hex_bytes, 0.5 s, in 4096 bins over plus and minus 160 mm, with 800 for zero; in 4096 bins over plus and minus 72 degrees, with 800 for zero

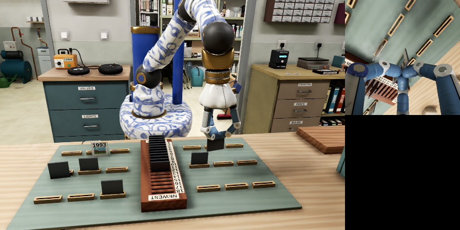R 123 285 556, 7 100 -4, 25 -6 -97, 1, tips 0 -11 132, 6 4 132, -6 4 132. Base. Camera 414, 1 37 93, 100 -2 0

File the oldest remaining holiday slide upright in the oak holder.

1D88417CB7EA8438AAFFF800800800800800800800800800800800800
